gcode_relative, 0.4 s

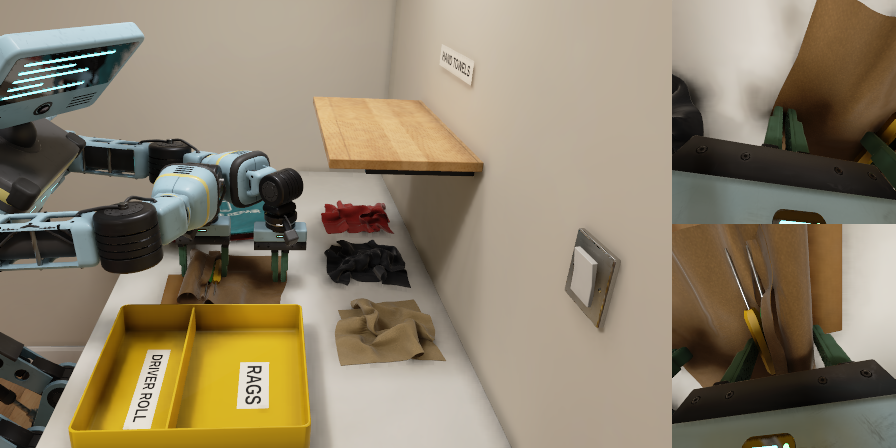R 498 0 24, -1 0 -100, -100 0 1, 74. L 661 -4 13, 0 1 -100, -100 0 0, 6. Base. Camera 627 -1196 661, 12 91 -40, 99 -10 5

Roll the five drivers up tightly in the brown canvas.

T1 G91 G1 X-6.9 Y-0.1 Z0.3 A0.0 B0.0 C0.0 S73.6
T2 G91 G1 X0.0 Y0.0 Z0.0 A0.0 B0.0 C0.0 S8.1
